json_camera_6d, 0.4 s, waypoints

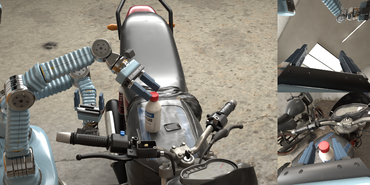R 44 -3 1578, 77 63 -8, -49 50 -71, 51. L -206 9 1908, 2 -81 -58, 98 14 -16, 94. Camera 1961, 1 -81 -58
{"right": {"position": [0.044, -0.003, 1.578], "rotation": [0.412, -0.588, -0.696, -0.487, 0.503, -0.714], "gripper": 0.051}, "left": {"position": [-0.206, 0.009, 1.908], "rotation": [-0.209, 0.567, -0.797, 0.978, 0.136, -0.160], "gripper": 0.094}}

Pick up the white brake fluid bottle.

{"right": {"position": [0.052, 0.003, 1.577], "rotation": [0.413, -0.589, -0.695, -0.483, 0.505, -0.715], "gripper": 0.048}, "left": {"position": [-0.206, 0.009, 1.908], "rotation": [-0.209, 0.568, -0.796, 0.978, 0.135, -0.160], "gripper": 0.094}}
